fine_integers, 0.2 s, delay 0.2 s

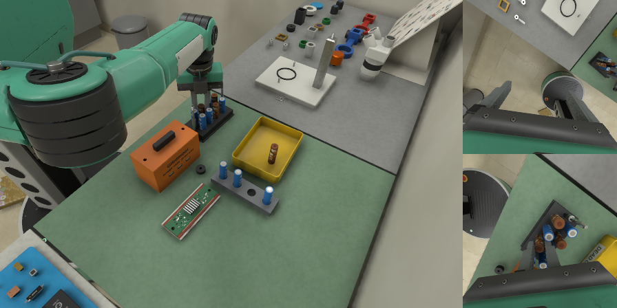R 507 65 64, -1 0 -100, 94 33 -1, 20. L 479 403 305, 0 0 -100, 0 -100 0, 110. Camera 686 -494 582, -10 62 -78, 98 19 3
50682,6508,6418,-18169,-25586,74,2019,47879,40332,30458,31385,4,-30,11000

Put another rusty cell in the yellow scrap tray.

50679,6529,7620,-18169,-25583,87,873,47883,40330,30456,31385,5,-33,11000
